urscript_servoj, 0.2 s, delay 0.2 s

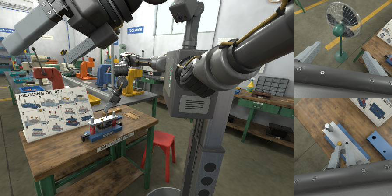R joints 93 32 -107 129 -68 -38 -15, 499 -162 178, 49 16 -85, 31 -95 -1, 13. L joints 28 116 14 140 -66 4 -39, 409 449 531, 80 4 -60, -6 -99 -15, 110. Torso joints 795. Base. Camera 237 702 536, -1 -96 -29, -100 -1 6
servoj([1.6278, 0.5507, -1.8683, 2.2519, -1.1910, -0.6627, -0.2568]) # right
rq_move(224) # right
servoj([0.4847, 2.0297, 0.2499, 2.4496, -1.1434, 0.0702, -0.6733]) # left
rq_move(0) # left
set_torso([0.795])
set_base([0.000, 0.000, 0.0000])

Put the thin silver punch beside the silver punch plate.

servoj([1.6080, 0.5515, -1.8712, 2.2408, -1.1794, -0.6799, -0.2743]) # right
rq_move(254) # right
